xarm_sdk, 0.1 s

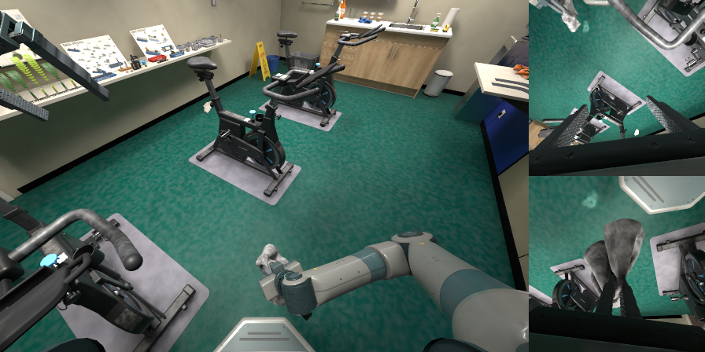R 360 -15 776, 47 24 -85, -47 88 -1, 12. L 509 398 1324, 45 -12 -88, -18 96 -22, 128. Base. Head 0 47. Camera 136 4 1510, 68 0 -73, 0 -100 0
right.set_servo_cartesian([360.0, -14.5, 776.0, -179.4, 32.0, -151.5])
right.set_gripper_position(80)
left.set_servo_cartesian([509.0, 398.4, 1324.3, -165.8, 24.1, -163.5])
left.set_gripper_position(850)
base.move(0.0, 0.0, 0.0)
head.move(0.0, 47.0)

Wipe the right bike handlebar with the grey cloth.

right.set_servo_cartesian([359.0, -14.9, 776.5, -179.4, 32.1, -151.1])
right.set_gripper_position(42)
left.set_servo_cartesian([507.7, 397.6, 1325.2, -165.9, 24.2, -163.5])
base.move(-36.1, 43.4, 6.9)
